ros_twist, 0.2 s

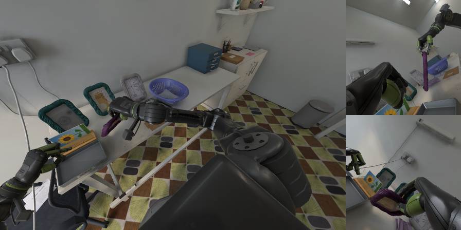R 501 -73 207, 54 23 -81, 73 36 59, 12, tips 15 32 124, 24 59 126, 5 59 125, -10 43 56, -22 41 51. L 526 147 134, 44 -75 -50, -25 43 -87, 0, tips 21 -44 80, 17 -47 124, 6 -44 74, -10 -41 66, -22 -38 60. Base. Camera 84 -50 577, 53 -43 -73, -63 -78 0

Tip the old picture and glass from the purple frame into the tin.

right_twist: {linear: {x: 0.049, y: 0.023, z: 0.052}, angular: {x: -0.22, y: 0.40, z: 0.77}}
right_gripper: {position: 0.001}
right_thumb: {thumb_x: 0.000, thumb_y: 0.000, thumb_z: 0.000}
right_index: {index_x: 0.000, index_y: 0.000, index_z: 0.000}
right_middle: {middle_x: 0.000, middle_y: 0.000, middle_z: 0.000}
right_ring: {ring_x: 0.000, ring_y: 0.000, ring_z: 0.000}
right_little: {little_x: 0.000, little_y: 0.000, little_z: 0.000}
left_twist: {linear: {x: 0.000, y: -0.001, z: 0.002}, angular: {x: 0.00, y: 0.00, z: 0.00}}
left_gripper: {position: 0.000}
left_thumb: {thumb_x: 0.000, thumb_y: 0.000, thumb_z: 0.000}
left_index: {index_x: 0.000, index_y: 0.000, index_z: 0.000}
left_middle: {middle_x: 0.000, middle_y: 0.000, middle_z: 0.000}
left_ring: {ring_x: 0.000, ring_y: 0.000, ring_z: 0.000}
left_little: {little_x: 0.000, little_y: 0.000, little_z: 0.000}
cmd_vel: {linear: {x: 0.000, y: 0.000}, angular: {z: 0.00}}
